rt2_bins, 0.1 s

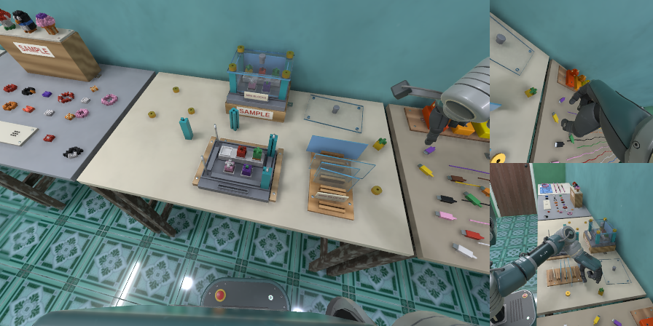R 473 -440 164, -7 -28 -96, 85 -52 9, 22, tips 15 21 124, 15 73 126, 6 44 74, -10 40 66, -22 39 60. Base. Head 2 57. Camera 122 -2 541, 55 2 -84, 4 -100 0

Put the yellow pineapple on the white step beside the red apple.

0 135 131 121 135 124 118 197 128 128 128 128 128 128 128 128 128 128 128 128 128 128 128 128 128 128 128 128
